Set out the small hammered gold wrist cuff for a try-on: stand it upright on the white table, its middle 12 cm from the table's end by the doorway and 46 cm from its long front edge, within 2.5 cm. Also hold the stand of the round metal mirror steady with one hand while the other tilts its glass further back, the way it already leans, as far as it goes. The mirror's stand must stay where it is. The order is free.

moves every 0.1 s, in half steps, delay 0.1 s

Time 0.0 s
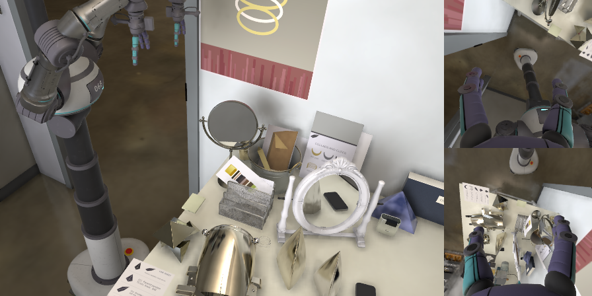C540 R451618486500600500511500599083t500450596i508549597m492549597e408602465 L471634552500600500489500401083t500550596i508451597m492451597e418601564

hold
R500502500 L500502500
R500506500e500508500 L500506500e500508500
R500514500e500516500 L498514499e500516500
R499522502e499522502 L498520499e500524500
R497528501e500528500 L500526500e500530500
R498534499e500536500 L499534502e500536500
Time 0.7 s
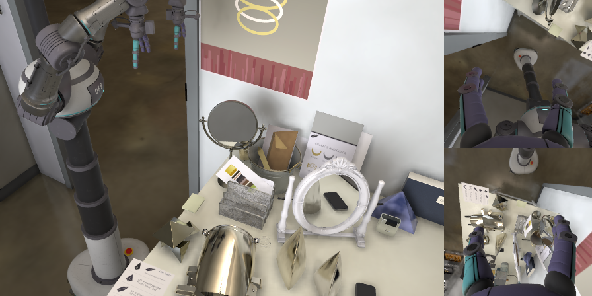C540 R451621486500600500511500599083t500450596i508549597m492549597e408605464 L471637551500600500489500401083t500550596i508451597m492451597e418604564

R500540500e500540500 L499542502e498540499
R500546500e499542497 L500546500e498540499
R500552500e498542492 L498552499e499540502
R498546499e499542494 L498546499e499540502
R498542499e498540499 L500542500e500540500
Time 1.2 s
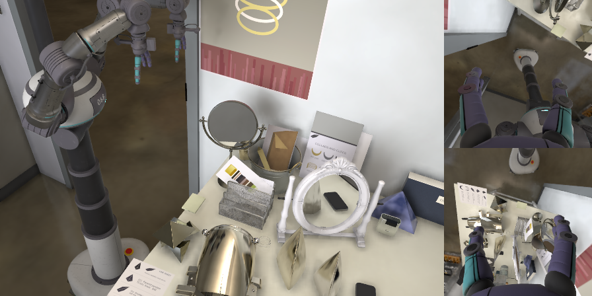C540 R451633486500600500511500599083t500450596i508549597m492549597e408616463 L471649552500600500489500401083t500550596i508451597m492451597e418614565

R499540502e500540500 L500540500e500540500
R499540502e500540500 L500540500e500540500
R500536500e501540503 L500536500e500540500
R500538500e500540500 L500538500e500540500
R500538500e500540500 L499538502e500540500
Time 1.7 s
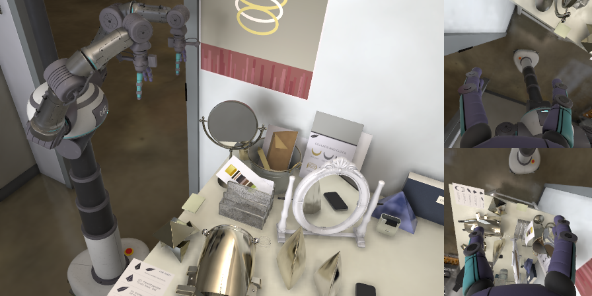C540 R451644486500600500511500599083t500450596i508549597m492549597e408627463 L471660551500600500489500401083t500550596i508451597m492451597e418626565

R498540499e500540500 L499540502e500540500
R498540499e500540500 L498540499e500540500
R500538500e500540500 L498538499e500540500
R500536500e502540501 L500536500e500540500
R499540502e500540500 L500540500e500540500
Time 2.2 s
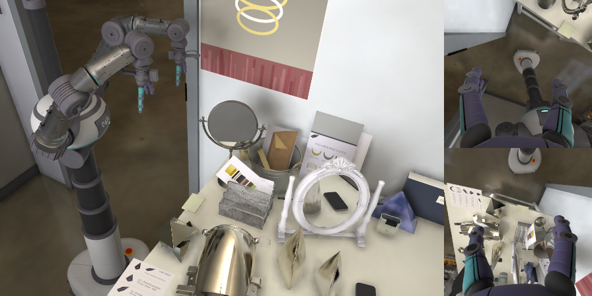C540 R451655486500600500511500599083t500450596i508549597m492549597e408638463 L471671551500600500489500401083t500550596i508451597m492451597e418637565

R499542502e498540499 L500542500e500540500
R498540499e500540500 L500540500e500540500
R498538499e500540500 L500538500e500540500
R500538500e501540503 L498538499e500540500
R500540500e500540500 L497540501e500540500
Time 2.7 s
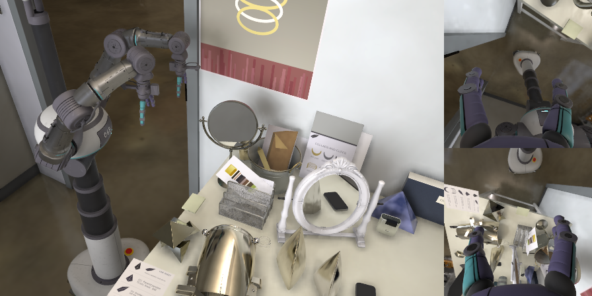C540 R451666486500600500511500599083t500450596i508549597m492549597e408649463 L471683552500600500489500401083t500550596i508451597m492451597e418648565

R500540500e500542500 L499540502e500540500
R500540500e500542500 L500540500e500540500
R500540500e500540500 L500540500e500540500
R500540500e500540500 L500540500e500540500
R500538500e500540500 L500538500e500540500
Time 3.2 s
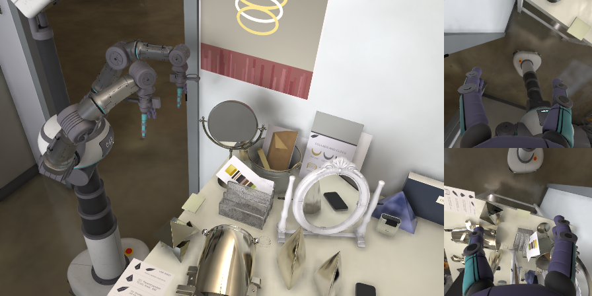C540 R451677486500600500511500599083t500450596i508549597m492549597e408661463 L471694552500600500489500401083t500550596i508451597m492451597e418659565

R499538502e500540500 L500538500e500540500
R497538501e500540500 L500538500e500540500
R498540499e500540500 L498540499e500540500
R500540500e500540500 L498542499e500540500
R500540500e500540500 L500540500e500540500
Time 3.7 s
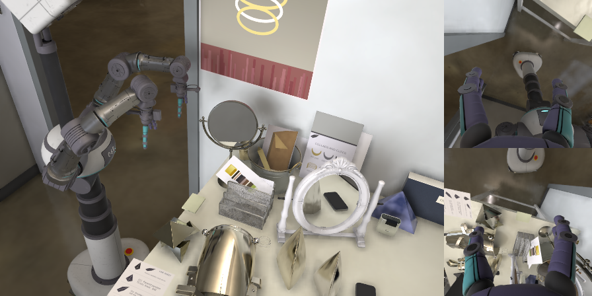C540 R451688486500600500511500599083t500450596i508549597m492549597e408672463 L471705551500600500489500401083t500550596i508451597m492451597e418670565

R500538500e500540500 L499536502e500540500
R500538500e499540502 L499536502e500540500
R500540500e500540500 L500540500e500540500
R500538500e500540500 L500540500e500540500
R498532499e502540504 L500534500e501540498
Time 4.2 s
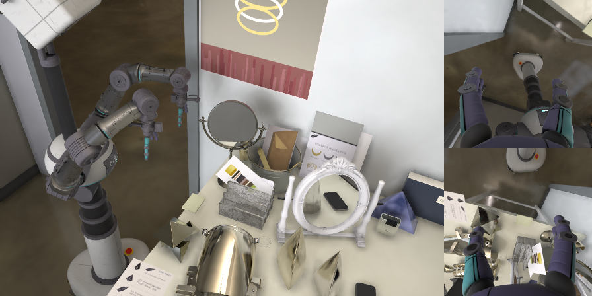C540 R451699486500600500511500599083t500450596i508549597m492549597e408683463 L471716552500600500489500401083t500550596i508451597m492451597e418681565

R497526501e502538508 L500526500e501540498
R499520502e502528508 L498518499e501528498
R500512500e501514503 L498510499e500514500
L500504500
hold
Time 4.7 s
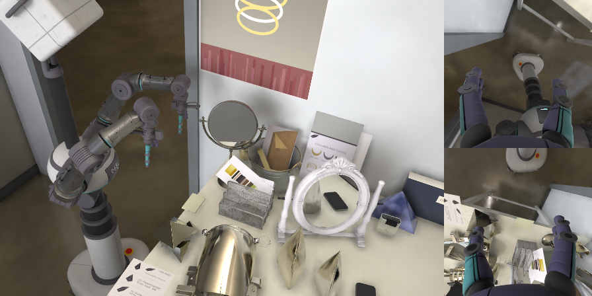C540 R451706486500600500511500599083t500450596i508549597m492549597e408691465 L471722551500600500489500401083t500550596i508451597m492451597e418689564

hold
hold
R512508507500498493500t500503500i500497500m500497500 L502484497498500492500
R524514515500498486500t500507500i500493500m500493500 L506468494497500482500
R532520520500496481500t500510500i500491500m500491500 L510454492495502473500
R540526523500496477500t500510500i500490500m500490500 L514442490495502466500
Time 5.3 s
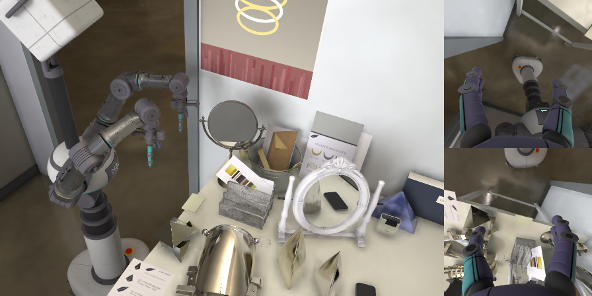C540 R454707488505600500510499599081t500454596i508545597m492545597e409691465 L472719551507600499489500401083t500550596i508451597m492451597e416689564

R548530525500496474500t500509500i500490500m500490500 L517438487495502464500
R551532527501494472500t500507500i500489500m500489500 L520438484495502464500
R551532527501494472500t500506500i500489500m500489500 L525440483495502464500
R551532527499494471500t500505500i500491500m500491500 L526442481495502464500
R550532529500494469500t500506500i500496500m500496500 L529446480495502464500
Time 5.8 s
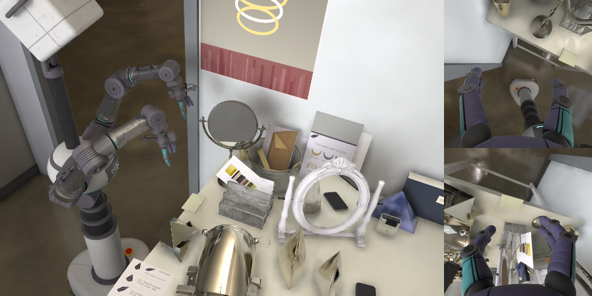C540 R467716495529596501505497600052t500467597i508530597m492530597e411692465 L478702547539592494486499401083t500550596i508451597m492451597e412687563

R550532529500496469500t500507500i500497500m500497500 L532448480493502462500
R550532526499496471500t500501500i500496499m500496499 L534450479493502462500
R550532526501494472500t500513498i500485497m500485497 L537454476495502464500
R550532526501494472500t500499500i500499500m500499500 L538458474495502464500
R550532526499494471500t500501500 L540462473495502464500
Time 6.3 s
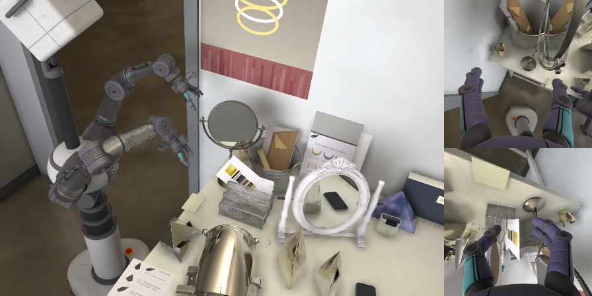C540 R482724503554584503499497600035t500475596i508520596m492520596e414694468 L487688541568572488484498401083t500550596i508451597m492451597e414687560

R549532528500494469500 L543464473493502462500
R547532527500494469500 L544470471493502462500
R545532526501496472500i500502500m500502500 L545476469495502464500
R546530524501496472500 L548480469495502464500
R543526522500496474500 L549486467493502465500
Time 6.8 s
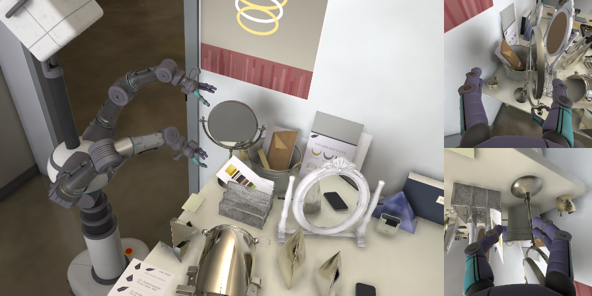C540 R495733510575566506494498600036t500475596i508523597m492523597e419698474 L499679533588544483482499402083t500550596i508451597m492451597e417690556

R537524521500496477500 L546492468493502465500
R529522518500496481500 L542498470495502471500
R523522517501496484500e497510557 L537502476496500476500
R520520513500498488500e486508579 L531504481497500479500
R515508510499498490500e483510577 L520504487498500485500
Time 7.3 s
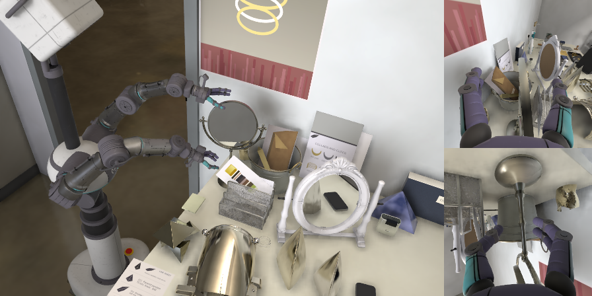C540 R505740516586550510489499599037t500475596i508524597m492524597e421702486 L512677525597516480480500402083t500550596i508451597m492451597e425697551

R508498505500498493500e488508545 L510502492
Re495504516 L503500495499500497500
hold
hold
hold
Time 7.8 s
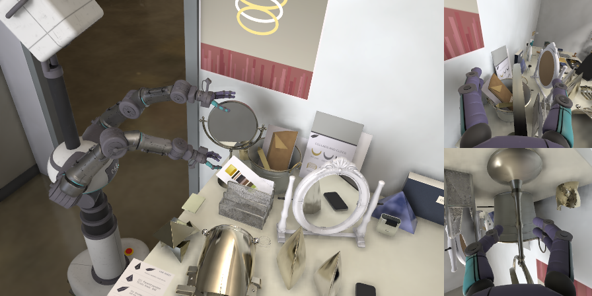C540 R507741517588546511488500599037t500475596i508524597m492524597e419703497 L515677523598508480480500402083t500550596i508451597m492451597e427699549

hold
R513506501t500504500i500496500m500496500 L500500504
R526514504t500505500i500495500m500495500 L500500507
R533516504t500506500i500495500m500495500 L500502507
R535514505t500506500i500495500m500495500 L500500507
R527512505t500506500i500495500m500495500 L500500507
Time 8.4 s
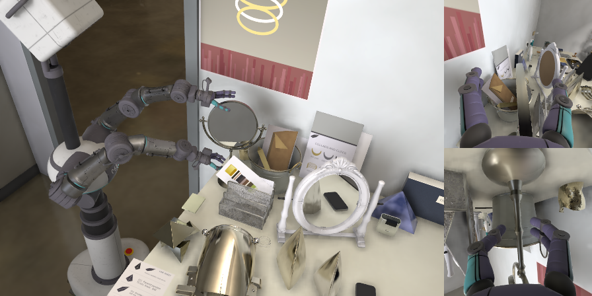C540 R512743518588546511488500599029t500480596i508520597m492520597e424708494 L515677524598508480480500402083t500550596i508451597m492451597e426698550

R521510504t500506500i500495500m500495500 L500500507
R511506502t500506500i500495500m500495500 L500500507
R503502499t500506500i500495500m500495500 L500502507
Rt500506500i500495500m500495500 L499500506
Rt500506500i500494500m500494500 L499498506
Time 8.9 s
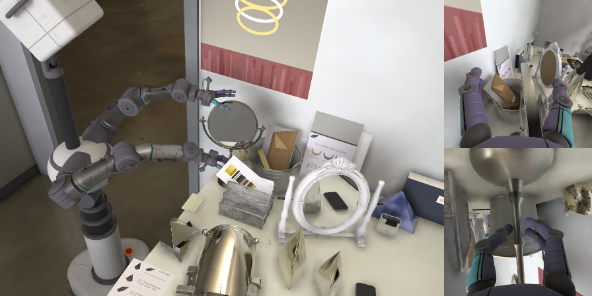C540 R517746518588546510488500599013t500489597i508513597m492513597e429715492 L515678526598509480480500402083t500550596i508451597m492451597e425697551

Rt500501499i500494500m500494500 L500500504
Ri500494500m500494500 L500500504
Rt500507497i500497498m500497498 L500500504
Rt500512495i500496497m500495497 L500500504
Rt500513495i500495497
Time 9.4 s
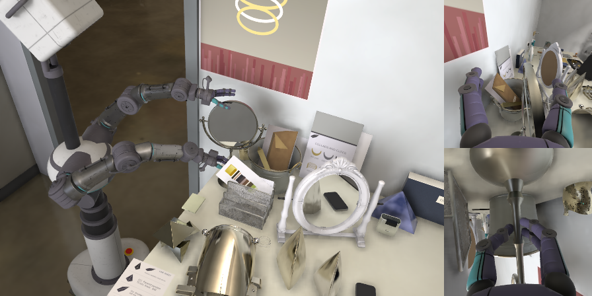C540 R517746518588546511488500599007t500490597i508508598m492508598e429714492 L515678527598508480480500402083t500550596i508451597m492451597e425696552

Rm500494497
Rt500510496i500493497m500493497 L500500500
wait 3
L500500507
L500502514
L502502520
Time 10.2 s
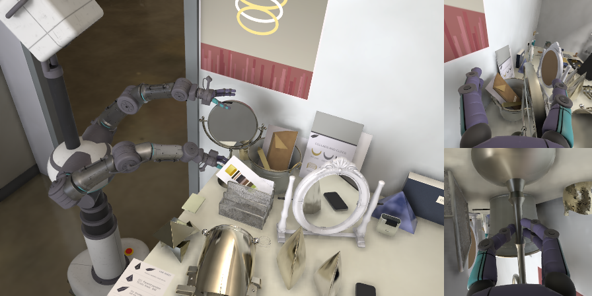C540 R517746518588546511488500599005t500492596i508509597m492509597e429714492 L515678528598509480480500402083t500550596i508451597m492451597e425696552

L503502521
L503502521
L502504523
L503506521
L503508521
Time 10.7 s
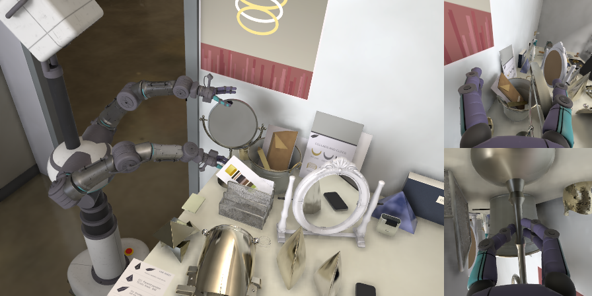C540 R517745518588546511488500599005t500493596i508509597m492509597e429714492 L516679533598508480480500402083t500550596i508451597m492451597e424694556

L503508521
L503508521
L503510518
L502512515
L501510513
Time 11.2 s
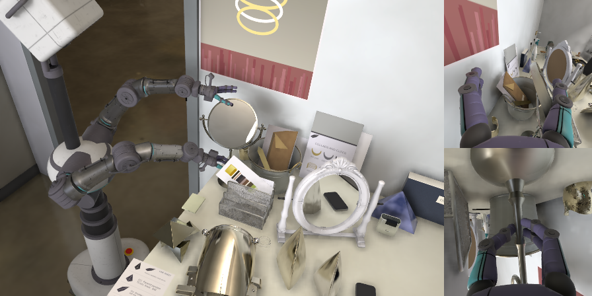C540 R517745518588546510488500599005t500493596i508509597m492509597e429714492 L517681539598508480480500402083t500550596i508451597m492451597e423693560

L501508513
L501506510
L500506507
Rt500509496m500491496 Lt500499500
hold
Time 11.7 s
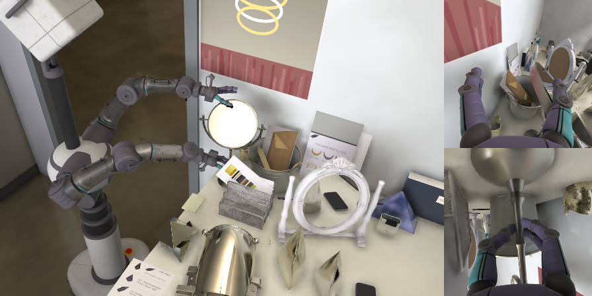C540 R517745518588546510488500599005t500493596i508509597m492509597e429714492 L517684542598508480480500402083t500550596i508451597m492451597e423693562

Lt500499501
hold
Rt500507497i500494498m500494497 L498496499t500497500i500502500m500502500
Rt500502499i500498499m500498499 L486480496t500496500i500503500m500503500
R497498501t500499500i500501500m500501500 L475464498500498500500t500489503i500509503m500509503
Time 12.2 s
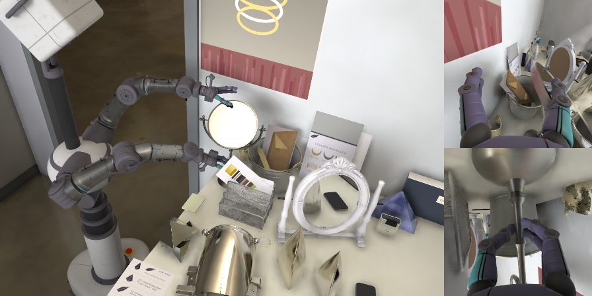C540 R517746518588546510488500599006t500492596i508509597m492509597e429714492 L517683542598509480480500402083t500548597i508452597m492452597e423693562

L477462533501492503500t500474503i500520504m500520504
R498498499t500499500i500501500m500501500 L485474569500486504500t500502499i500500499m500500499
R497498501i500501500m500501500 L498514572499482506500t500501499i500500499m500500499
R493496500t500497500i500503500m500503500 L505556555500478507500t500492499i500507500m500507500
R478488498t500493500i500506500m500506500 L510584532500476507500t500507497i500495498m500495498
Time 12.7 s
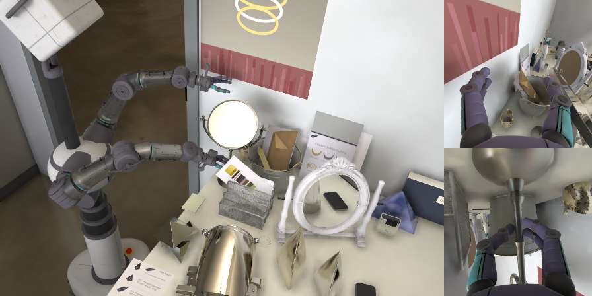C540 R516745518588546511488500599010t500490597i508511597m492511597e428714492 L514681554599512491491499400067t500539598i508460598m492460598e418690564

R461478494t500490500i500509500m500509500 L511598512500478507500t500510497
R444462484t500489500i500511500m500510500 L512604500500480507500
R438448475500500504500t500489500i500512500m500511500 L512600496499482506500t500505499
R449450475500500507500t500489500i500512500m500512500 L509578496500486504500
R469460478500498507500t500489500i500512500m500512500 L508556495501490503500
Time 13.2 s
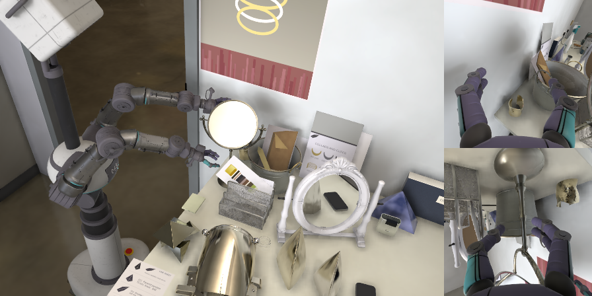C540 R503736515587548511488500599037t500476597i508524597m492524597e417700493 L517707557598518510511499401078t500545596i508456597m492456597e419693550

R479464477497498508500t500488499i500512499m500512499 L506546494499492502500
R481464478497498508500t500488499i500512499m500512499 L506544494499492502500
R481464478499496506500t500488499i500512499m500512499 L506544494501494503500e513520482
R482464479499498506500t500489500i500512500m500512500 L506544494501494503500e513514494
R484466480499498506500t500491500i500509500m500509500 L505542496501492503500e514512497
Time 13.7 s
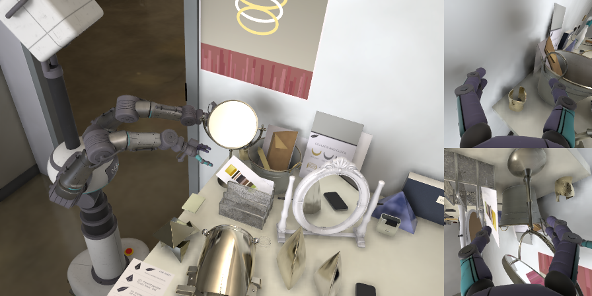C540 R497726508584553512486500599073t500458596i508542596m492542597e413693479 L519720555596520517518499402079t500546596i508456597m492456597e423700542

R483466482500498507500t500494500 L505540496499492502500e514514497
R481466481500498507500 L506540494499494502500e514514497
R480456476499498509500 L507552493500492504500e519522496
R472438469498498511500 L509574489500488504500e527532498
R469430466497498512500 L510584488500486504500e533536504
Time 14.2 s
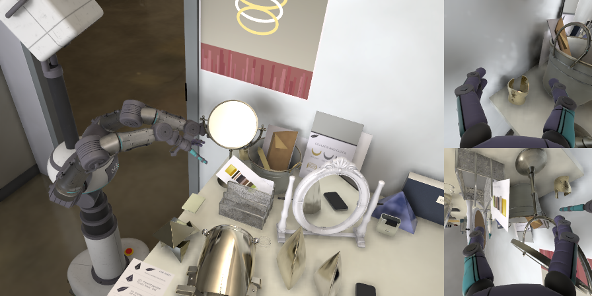C540 R492715502579560513484500599083t500450596i508549596m492549597e411691470 L521733554594523524525499403079t500546596i508456597m492456597e427704541

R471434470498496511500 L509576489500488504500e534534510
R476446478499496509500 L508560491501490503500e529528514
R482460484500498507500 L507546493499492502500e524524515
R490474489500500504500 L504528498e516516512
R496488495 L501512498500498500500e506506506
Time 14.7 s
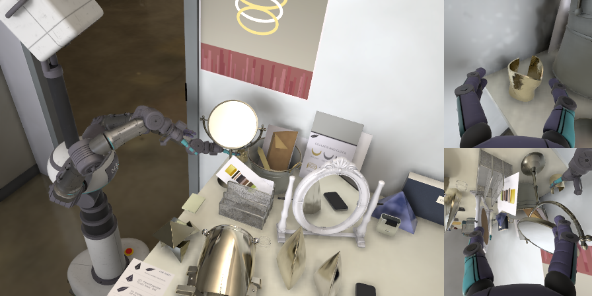C540 R486701496573567514481499598083t500450596i508549596m492549597e408691465 L523751551591526533535500406079t500546596i508456597m492456597e435712543

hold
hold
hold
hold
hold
